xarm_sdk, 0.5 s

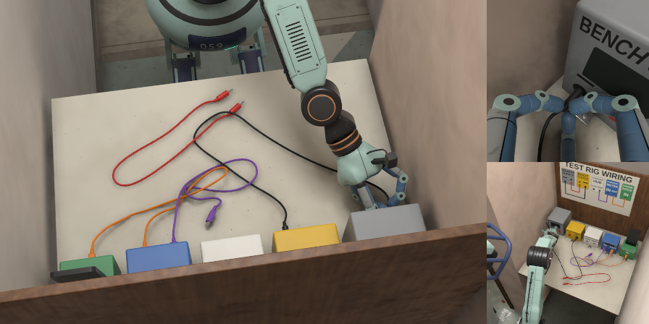R 637 246 39, 67 43 -61, 33 -90 -28, 9, tips 0 -14 131, 9 5 129, -10 7 131. Base. Camera 1126 -98 1328, -44 6 -90, 16 99 -1
arm.set_servo_cartesian([636.6, 246.3, 39.3, -155.5, -48.2, 1.2])
arm.set_gripper_position(52)
arm.move_thumb(0.0, -14.2, 131.3)
arm.move_index(9.1, 5.1, 129.5)
arm.move_middle(-10.4, 6.7, 130.7)
base.move(0.0, 0.0, 0.0)

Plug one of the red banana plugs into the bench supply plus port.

arm.set_servo_cartesian([614.8, 236.3, 54.8, -155.6, -48.3, 1.3])
arm.set_gripper_position(171)
arm.move_thumb(0.0, -22.4, 132.6)
arm.move_index(19.0, 10.9, 132.8)
arm.move_middle(-19.3, 11.1, 132.9)
